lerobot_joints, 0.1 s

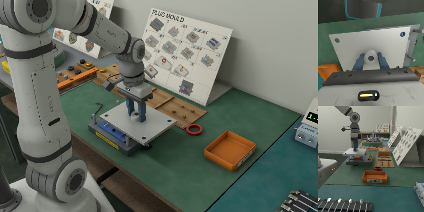R joints -26 -2 133 -1 49 13, 358 144 117, 1 -1 -100, -23 97 -1, 40. Torso joints 365. Camera -23 -626 729, 43 71 -56, 84 -54 -4
{"j1.pos": -26.2, "j2.pos": -1.6, "j3.pos": 132.7, "j4.pos": -0.8, "j5.pos": 48.7, "j6.pos": 13.5, "grip.pos": 36, "t1.pos": 364.7}

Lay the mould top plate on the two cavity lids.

{"j1.pos": -33.7, "j2.pos": 0.3, "j3.pos": 130.6, "j4.pos": -0.4, "j5.pos": 49.0, "j6.pos": 20.7, "grip.pos": 27, "t1.pos": 365.0}
